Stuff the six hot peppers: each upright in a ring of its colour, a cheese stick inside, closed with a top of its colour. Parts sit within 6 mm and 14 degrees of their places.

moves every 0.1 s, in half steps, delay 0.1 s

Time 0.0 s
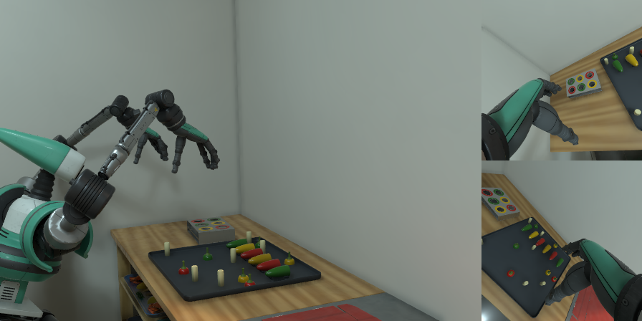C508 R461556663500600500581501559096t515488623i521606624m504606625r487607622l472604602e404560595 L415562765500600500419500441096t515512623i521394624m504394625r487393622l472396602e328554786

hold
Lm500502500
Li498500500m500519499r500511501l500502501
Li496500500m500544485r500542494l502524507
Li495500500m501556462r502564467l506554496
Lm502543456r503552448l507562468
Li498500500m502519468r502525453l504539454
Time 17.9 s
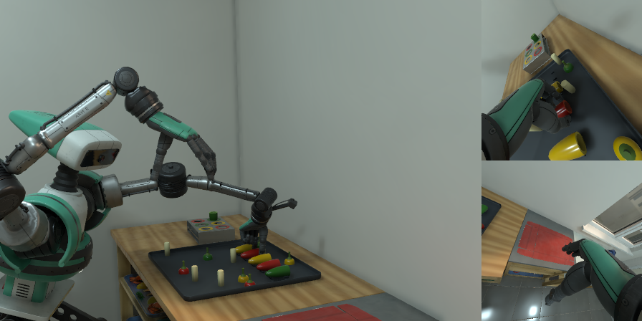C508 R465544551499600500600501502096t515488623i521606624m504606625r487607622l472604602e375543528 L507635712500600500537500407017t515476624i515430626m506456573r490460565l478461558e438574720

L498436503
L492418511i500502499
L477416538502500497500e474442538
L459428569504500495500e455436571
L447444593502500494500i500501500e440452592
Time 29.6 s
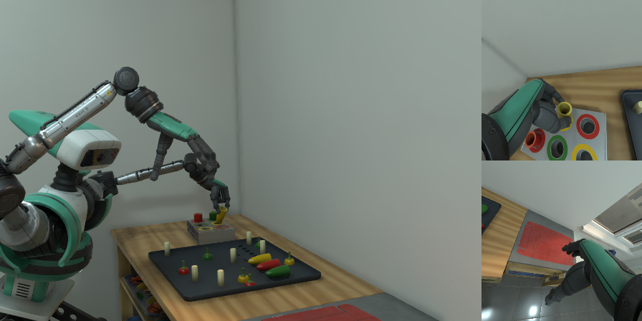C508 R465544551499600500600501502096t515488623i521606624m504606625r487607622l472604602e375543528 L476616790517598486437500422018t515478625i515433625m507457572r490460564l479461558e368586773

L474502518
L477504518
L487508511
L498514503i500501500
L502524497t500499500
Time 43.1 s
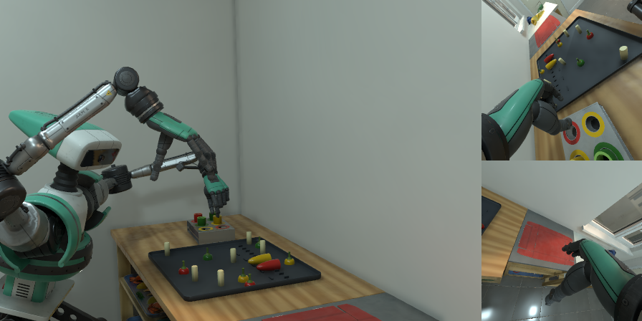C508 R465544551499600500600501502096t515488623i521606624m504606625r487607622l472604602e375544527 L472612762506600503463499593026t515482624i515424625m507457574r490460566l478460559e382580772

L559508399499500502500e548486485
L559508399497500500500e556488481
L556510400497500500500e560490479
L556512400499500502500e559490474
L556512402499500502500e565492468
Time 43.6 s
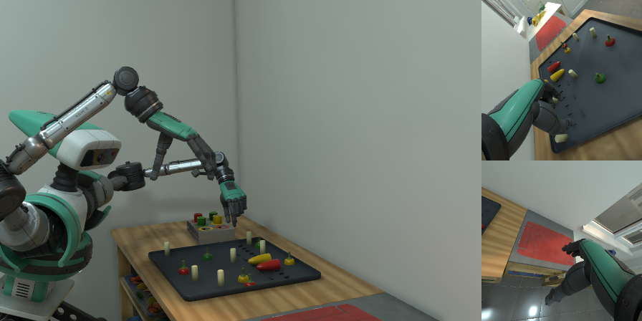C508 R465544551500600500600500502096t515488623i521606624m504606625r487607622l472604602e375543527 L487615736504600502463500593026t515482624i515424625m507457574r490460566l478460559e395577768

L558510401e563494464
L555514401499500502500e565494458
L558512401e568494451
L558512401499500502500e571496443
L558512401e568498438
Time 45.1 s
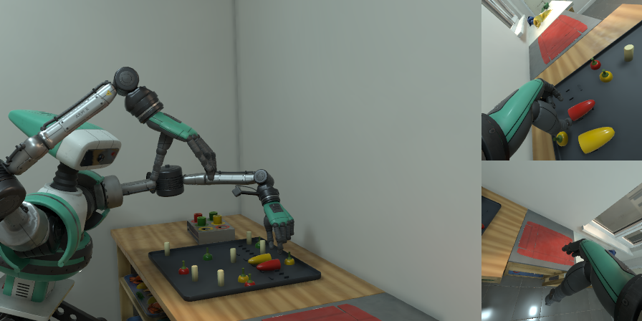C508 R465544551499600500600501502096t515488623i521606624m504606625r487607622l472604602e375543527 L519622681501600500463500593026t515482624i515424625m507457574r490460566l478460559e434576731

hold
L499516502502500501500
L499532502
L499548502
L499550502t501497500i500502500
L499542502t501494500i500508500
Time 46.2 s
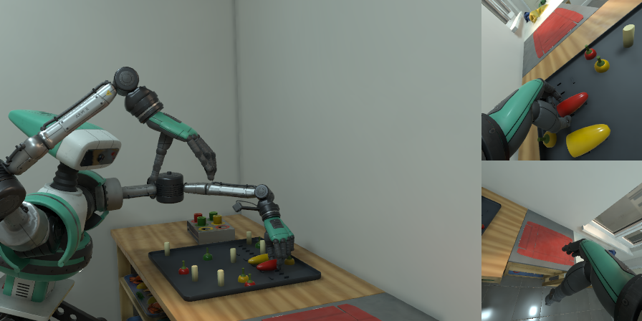C508 R465543551500600500600500502096t515488623i521606624m504606625r487607622l472604602e375543527 L519635681500600500463500593017t515476625i515431626m507457574r490460566l478460559e434582732

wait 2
L500484500m500500499
L500464500
L499436502e499466502
L496420509e494460505
L483418537501498498500e479462532
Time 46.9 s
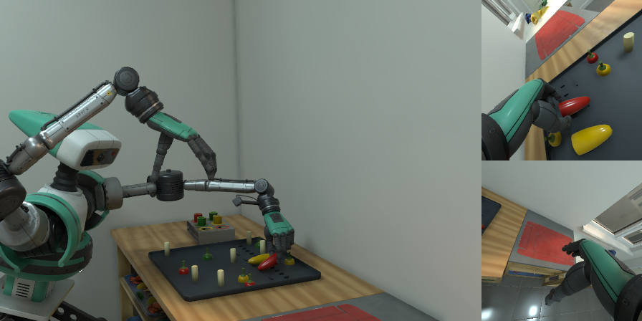C508 R465544551499600500600501502096t515488623i521606624m504606625r487607622l472604602e375544527 L519630681500600500463500593018t515477625i515431626m507457573r490460565l479460558e434579732

L469432569502500497500e463472557
L458452595502500494500t500497499i500503499e449480577
L455464603502500494500e443490578
L455472606502500494500e440494572
L455482606504500495500t500498500i500502500e441502564
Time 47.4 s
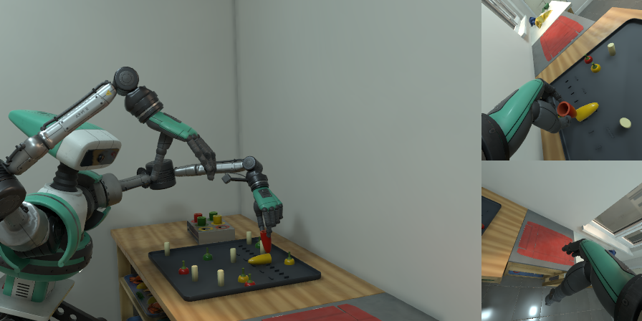C508 R465543551500600500600500502096t515488623i521606624m504606625r487607622l472604602e375544527 L512613699505600502463500593017t515476624i515432625m507457573r490460565l479460558e424572746

L455482606502500494500e438502558
L452486606502500494500
L452488606502500494500
L452492606504500495500
L455494606504500495500
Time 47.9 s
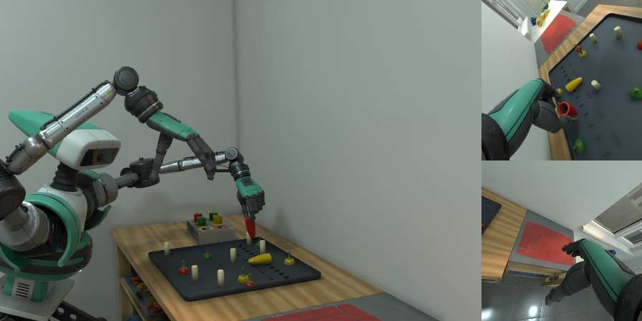C508 R465543551500600500600500502096t515488623i521606624m504606625r487607622l472604602e375543527 L500609725511599504462500593017t515476625i515432626m507457572r490460565l479460558e408574761

L455494606504500495500
L454496607502500494500
L452496606502500494500
L452500606502500494500
L456500604504500495500
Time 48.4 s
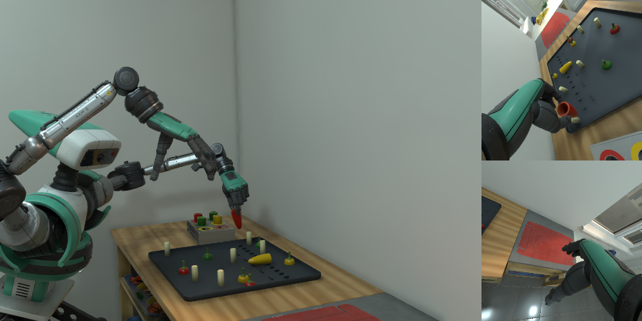C508 R465544551499600500600501502096t515488623i521606624m504606625r487607622l472604602e375543527 L488608753516598506462500593017t515476625i515432626m507457572r490460565l479460558e393577768

L460502595504500495500
L465502581504500495500
L472504559
L483504537
L493502517
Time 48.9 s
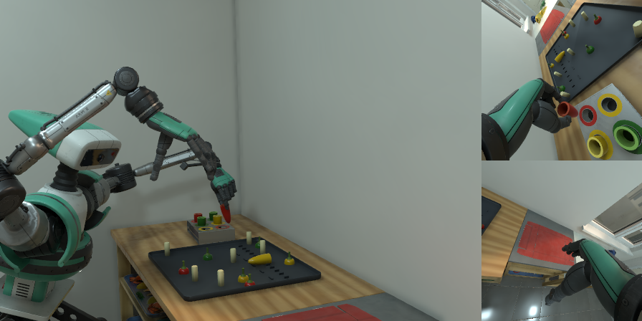C508 R465543551500600500600500502096t515488623i521606624m504606625r487607622l472604602e375543527 L478608775521598508462500593017t515476625i515432626m507457572r490460565l479460558e386579771

hold
hold
hold
hold
L494496495495500514500
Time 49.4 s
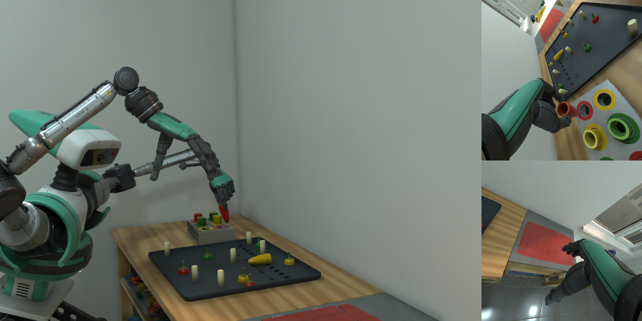C508 R465544551499600500600501502096t515488623i521606624m504606625r487607622l472604602e375543527 L477608777520598509462500593017t515476625i515432626m507457572r490460565l479460558e385579771

L489496492491502526500
L491508491492502521500
L498524496496500509500
L502536504
L507538508
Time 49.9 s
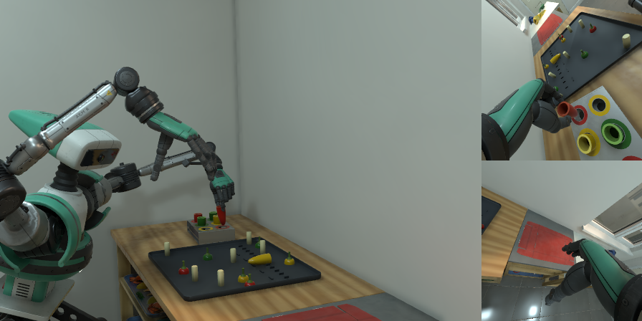C508 R465544551499600500600501502096t515488623i521606624m504606625r487607622l472604602e375543527 L476610775508600503463500593017t515476625i515432626m507457572r490460565l479460558e390579770

L508536506
L504536501
L500532500t500499500i500501500
L500528500t500501500i500499500
L499516502t500502500i500498500
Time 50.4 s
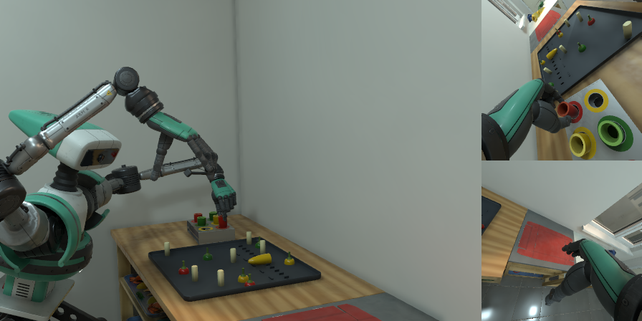C508 R465544551499600500600501502096t515488623i521606624m504606625r487607622l472604602e375543527 L477620776508600503463500593017t515476625i515432626m507457572r490460565l479460558e391581770

Lt500502500i500498500
Lt500503500i500497500
Li500496500m500500501r500500501l500500501
hold
hold
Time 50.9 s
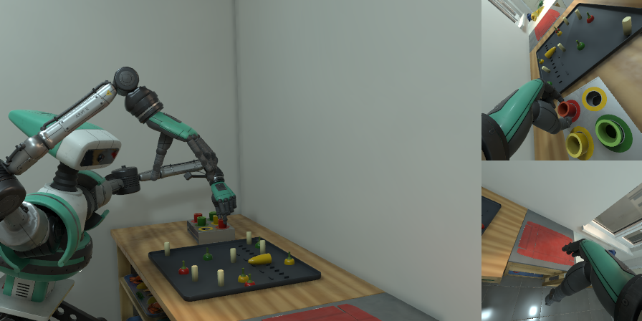C508 R465544551500600500600500502096t515488623i521606624m504606625r487607622l472604602e375543527 L477622777508600503463500593022t515479625i515428626m507457573r490460565l479460558e390581770

L501484498m500500501
L502468494t500502500i500499500
L513456472i500498500
L522456447500500503500
L535466419499500504500
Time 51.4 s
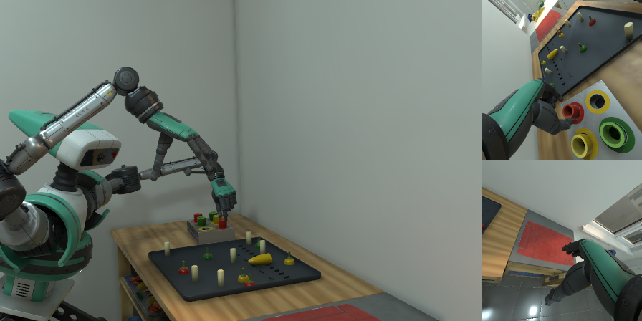C508 R465543551500600500600500502096t515488623i521606624m504606625r487607622l472604602e375543527 L478617775508600503463500593025t515481625i515425626m507457574r490460566l479460559e391580769

L544482403e525488489
L547498395498500503500
L547504395
L547512395498500503500
L547514395
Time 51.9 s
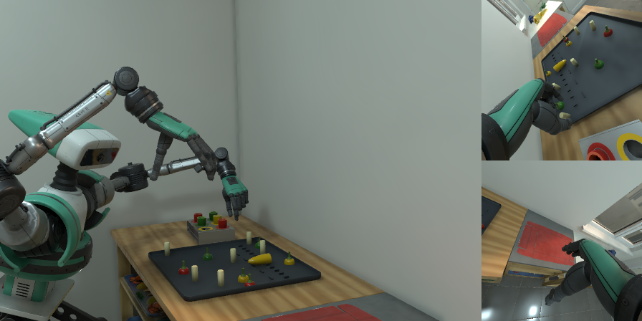C508 R465543551500600500600500502096t515488623i521606624m504606625r487607622l472604602e375543527 L488613751505600502463500593026t515482625i515424626m507457574r490460566l479460559e399578766

L545516397499502502500
L545516397499502502500e551496468
L545518397498500503500e552494463
L545518397e555496458
L544522399499500502500e553502455
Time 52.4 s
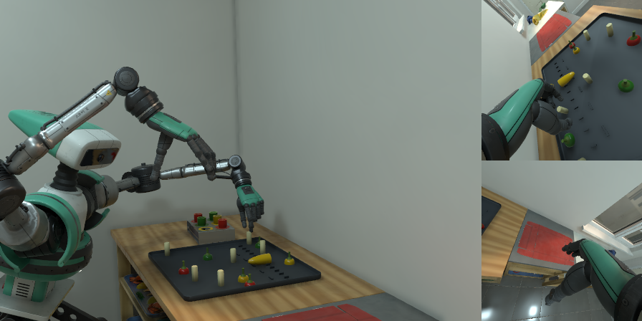C508 R465544551500600500600500502096t515488623i521606624m504606625r487607622l472604602e375543527 L500617725502600501464499593026t515482625i515424626m507457574r490460566l479460559e412578759

L543520400499500502500
L539520409
L535514422499500502500
L524508443
L514506463
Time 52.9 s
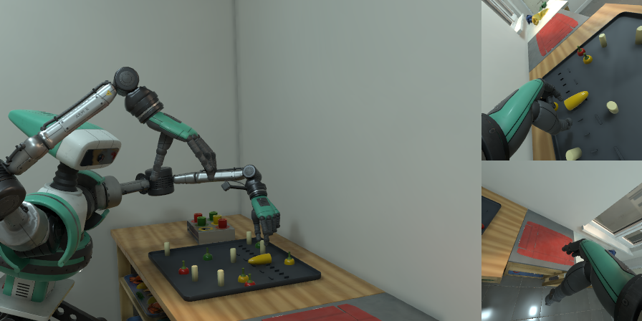C508 R465544551499600500600501502096t515488623i521606624m504606625r487607622l472604602e375543527 L511622701500600501464499593026t515482625i515424626m507457574r490460566l479460559e425579746

L506502485
hold
L500498500
hold
hold
L499514502
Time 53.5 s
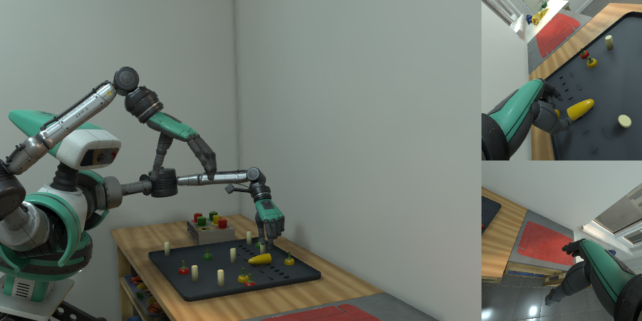C508 R465544551499600500600501502096t515488623i521606624m504606625r487607622l472604602e375543527 L513623696500600500464499593026t515482625i515424626m507457574r490460566l479460559e428580743

L500530503
L500544503498498499500e499514504
L502548501t500496500i500504500e498514503
L500540500t500494500i500506500
L500528500t500494500i500506500
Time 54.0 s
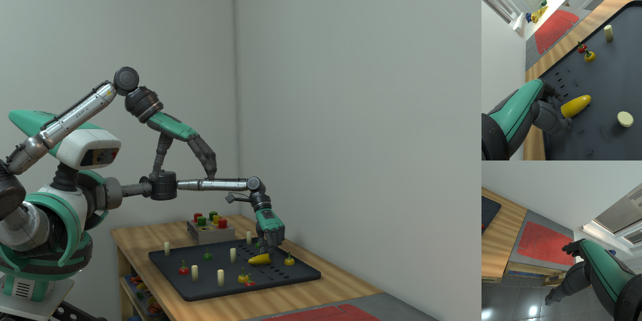C508 R465543551500600500600500502096t515488623i521606624m504606625r487607622l472604602e375543527 L513632696500600500463500593024t515480625i515426626m507457574r490460566l479460559e427582743

L500514500t500495500i500507500
L500504500t500495500
Lt500499499i500503499
Lm499500499r500500499l500500499
hold
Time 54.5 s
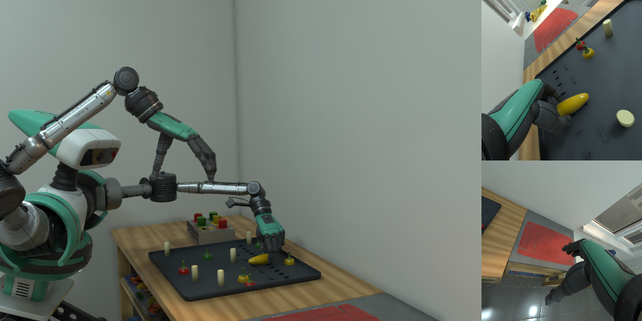C508 R465544551499600500600501502096t515488623i521606624m504606625r487607622l472604602e375543527 L513635696500600500463500593017t515476625i515431626m507457574r490460566l479460559e427584743

Lt500499500i500501500
L500496500m500500499
L500482500
L499464502
L496442505
L489428515
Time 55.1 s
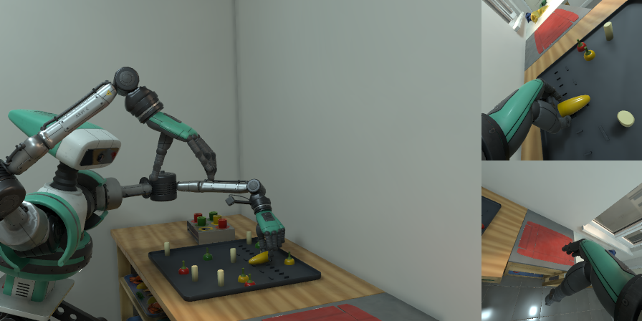C508 R465544551499600500600501502096t515488623i521606624m504606625r487607622l472604602e375543527 L514632696500600500463500593017t515477624i515431626m506457573r490460565l479460558e427583744

L472432542
L454448573e457478553
L444460593e442484562
L442464596e442488556
L443464595
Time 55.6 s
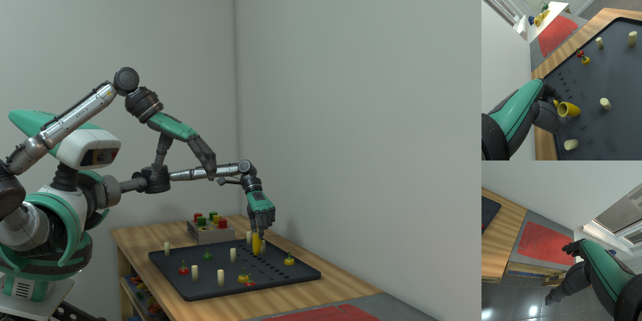C508 R465544551499600500600501502096t515488623i521606624m504606625r487607622l472604602e375543527 L505617709501600500463500593017t515477624i515431626m506457573r490460565l479460558e419577753

L442464594
L440468595
L442470596
L442470596
L442472596
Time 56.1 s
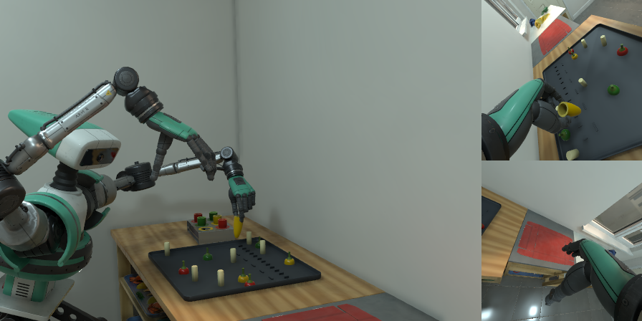C508 R465544551499600500600501502096t515488623i521606624m504606625r487607622l472604602e375543527 L491609733501600500463501593017t515477624i515431626m506457573r490460565l479460558e403577764

L442474596
L441476598
L441482598
L442488596
L446498587
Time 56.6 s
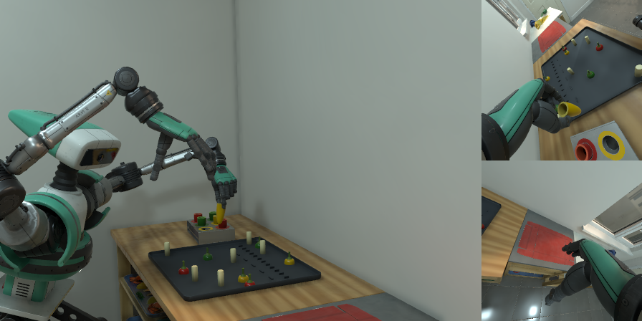C508 R465544551499600500600501502096t515488623i521606624m504606625r487607622l472604602e375543527 L475602758501600499463501593017t515477624i515431626m506457573r490460565l479460558e391578769

L454508573
L470518548
L486520527
L495514511502500501500
hold
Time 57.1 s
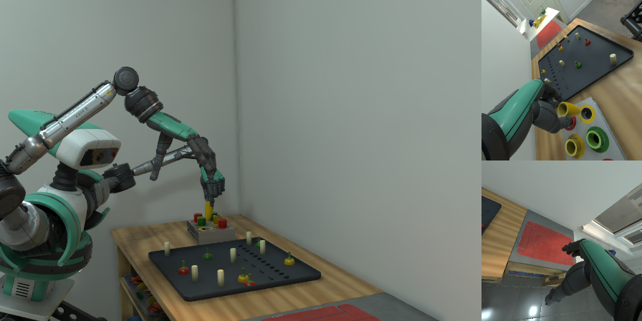C508 R465543551500600500600500502096t515488623i521606624m504606625r487607622l472604602e375543527 L465605773501600499463501593017t515477624i515431626m506457573r490460565l479460558e385579771

hold
hold
hold
L489522495505502494500
L477546491507502488500
L474552491505500489500
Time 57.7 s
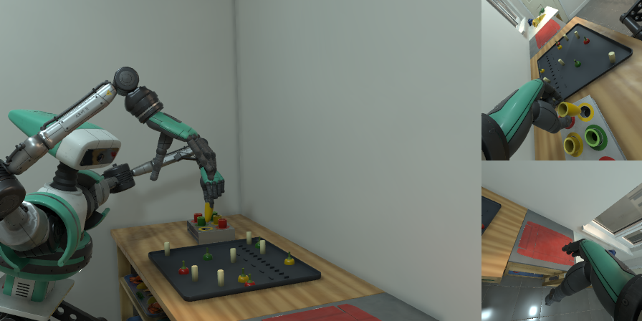C508 R465544551499600500600501502096t515488623i521606624m504606625r487607622l472604602e375543527 L465607773502600501463500593017t515477624i515431626m506457573r490460565l479460558e383580771

L481542491
L492536494
L498536499
L500534500t500499500i500501500
L500528500t500501500i500499500
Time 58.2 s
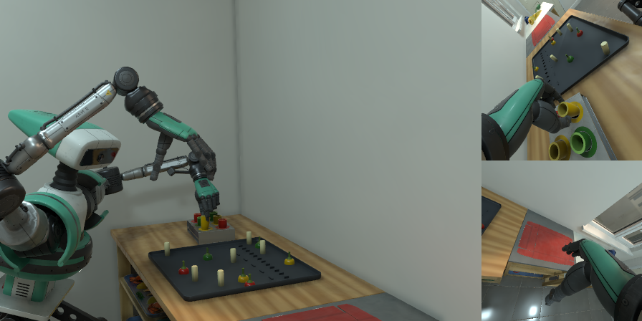C508 R465544551499600500600501502096t515488623i521606624m504606625r487607622l472604602e375543527 L461618772506600504463499593017t515477624i515431626m506457573r490460565l479460558e374582773

L497516500t500502500i500498500
Lt500503500i500497500
Lt500503500i500496500
Li500496500m500500501r500500501l500500501
hold
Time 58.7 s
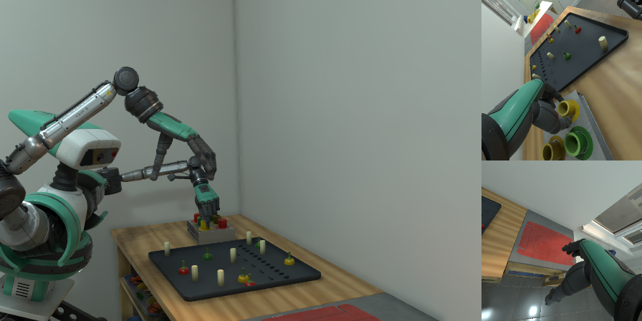C508 R465543551500600500600500502096t515488623i521606624m504606625r487607622l472604602e375543527 L461622772506600504463499593022t515479624i515428626m506457573r490460565l479460558e373582773

L500492500i500499500
L503478500m500500501
L514466495500498500500
L540464482499492502500
L568472468498486503500t501499500i500502500
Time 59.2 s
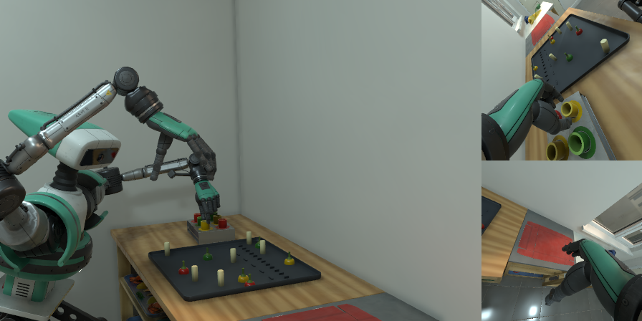C508 R465543551500600500600500502096t515488623i521606624m504606625r487607622l472604602e375543527 L462619772507600503463499593024t515480624i515426626m506457574r490460566l479460559e374582773

L591488457496482505500t500498500i500503500
L601502453496480505500i500502500
L604514452498480503500t500498500i500503500e586496474
L600520454498480503500t500498500m500500499r500500499e582494469
L588520460498482503500t500499500m500500501r499500500
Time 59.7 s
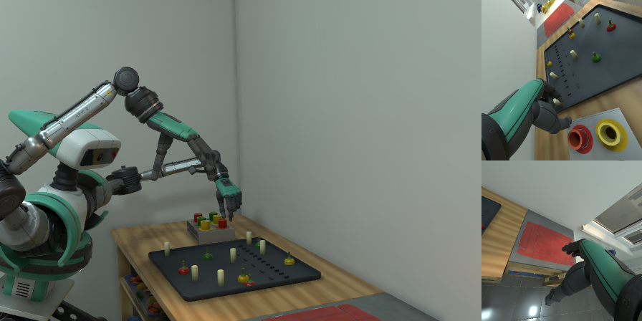C508 R465544551499600500600501502096t515488623i521606624m504606625r487607622l472604602e375543527 L484616762502600501450500586021t515478624i515428626m506457574r490460566l479460559e393581769

L571518467499486502500t500498500
L551514478500490500500m500500501r500500501
L529510487
L514504495
L503500500
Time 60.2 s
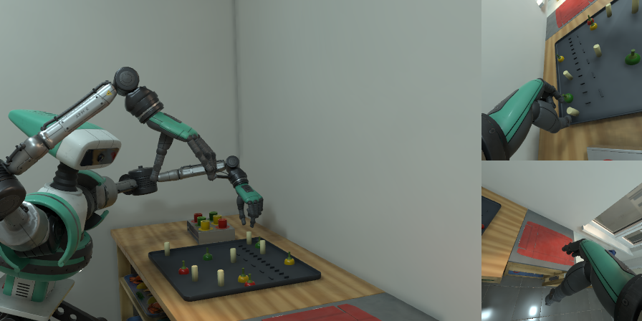C508 R465544551500600500600501502096t515488623i521606624m504606625r487607622l472604602e375543527 L500621754500600500441500580018t515476625i515430626m506457575r490460566l479460559e407581762

L499498502500498500500
hold
hold
L497510500
L497522500
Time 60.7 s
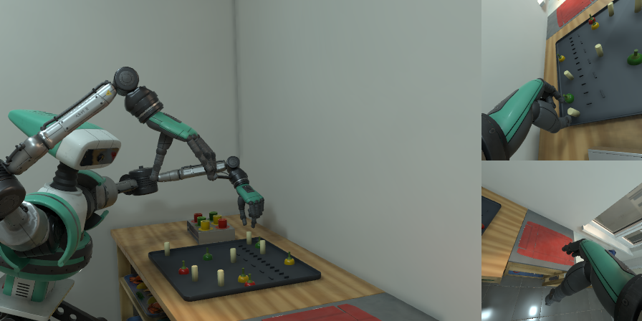C508 R465543551500600500600500502096t515488623i521606624m504606625r487607622l472604602e375543527 L501621754500600500440500580018t515476625i515430626m506457575r490460566l479460559e408581762

L497532500501500498500
L500532500t500497500i500504500
L500524500t500491500i500510500
L500516500t500490500i500511500
Lt500495499i500506499m500500498r500500499l500500499
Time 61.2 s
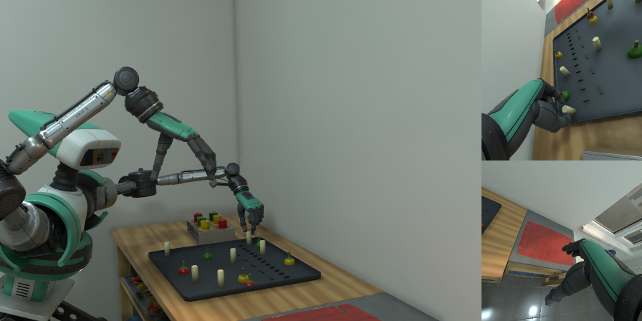C508 R465544551499600500600501502096t515488623i521606624m504606625r487607622l472604602e375543527 L500627755500600500440500580013t515473625i515433626m506457575r490460566l479460559e406583762

Lt500499500i500504500m500499500r500499500l500501500
Lt500497499i501506498m500500499r500500499
Lt501495499m500500498r500499498l501500498
Lt501494498i501506498m500500497r500500497
Li501504499m500500497r500500497
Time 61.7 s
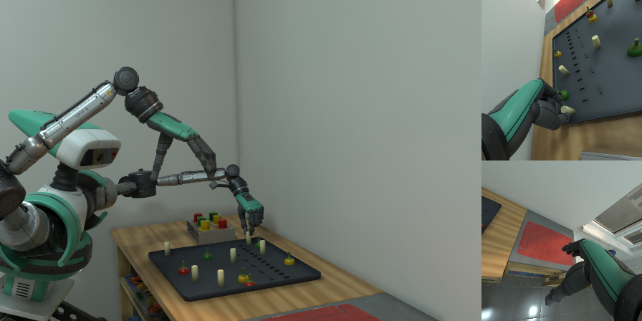C508 R465544551499600500600501502096t515488623i521606624m504606625r487607622l472604602e375543527 L500628755500600500440500580006t515469625i516440625m506456573r490460565l479461559e406584762

L500496500t500495499m500500497r500500497l500499498
L500484500i501505499m500500497
L496468505500498500500
L482454524500492500500
L469446549500486500500
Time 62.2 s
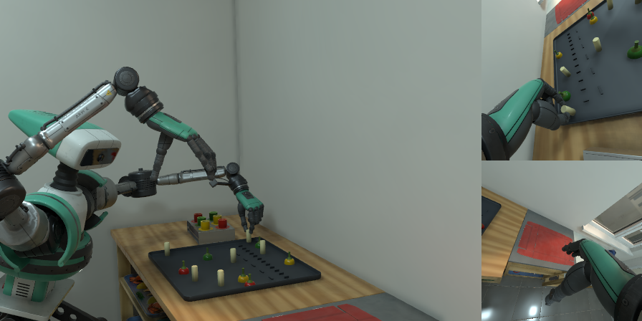C508 R465544551499600500600501502096t515488623i521606624m504606625r487607622l472604602e375543527 L500625755500600500440500580006t515469624i516440626m506456569r490459561l479460556e406583762

L455446571498480499500
L448450581499476502500e448482524
L445454589499474502500
L444458590500474500500
L443464592500472500500
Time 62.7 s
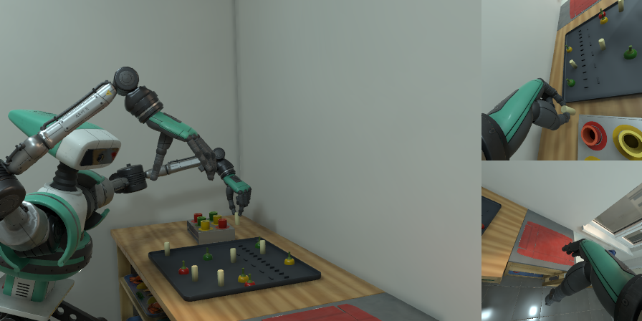C508 R465543551500600500600500502096t515488623i521606624m504606625r487607622l472604602e375543527 L489613772500600500427500568006t515469624i516440626m506456568r490459561l479460556e395579768

L442468594499472502500
L440472595500474500500
L442480594502476501500
L447490585502478501500
L455500571499482502500
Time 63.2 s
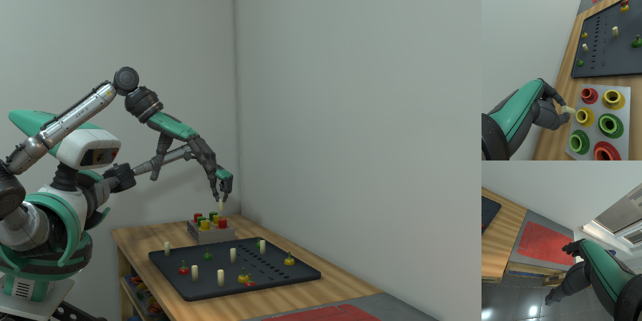C508 R465544551499600500600501502096t515488623i521606624m504606625r487607622l472604602e375543527 L474605796501600500413501549006t515469624i516440626m506456568r490459561l479460556e385579771

L468506551500488500500
L479510532500492500500
L491506516
L498502503502498501500
hold
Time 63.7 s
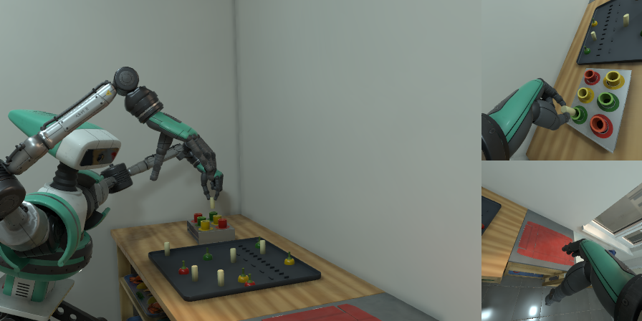C508 R465543551500600500600500502096t515488623i521606624m504606625r487607622l472604602e375543527 L467606808500600499408501539006t515469624i516440626m506456568r490459561l479460556e382579772

hold
Lt501495499i500505499r500499499l500500499
hold
hold
hold
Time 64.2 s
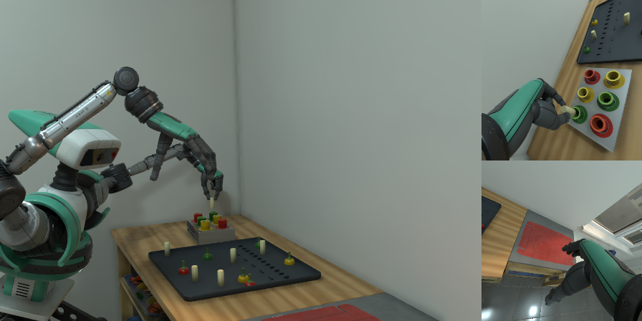C508 R465543551500600500600500502096t515488623i521606624m504606625r487607622l472604602e375543527 L467606807500600500408500539005t515469624i516440626m506456568r490459561l479460555e382579772

L502512501
L504524501500502500500
L502536501
L500538500
L500538500
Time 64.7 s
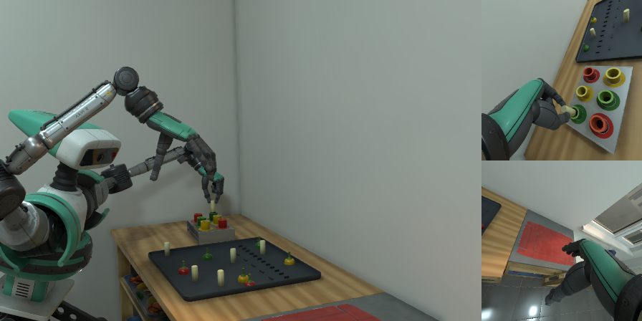C508 R465544551499600500600501502096t515488623i521606624m504606625r487607622l472604602e375543527 L467611808500600500408500540005t516469625i515440626m506456568r490459560l478460555e382580772

L500532500t501496499i501504499
L500522500t500499500i500501500
L500512500t500501500i500499500
Lt500502500i500499500
Lt500502500i500498500
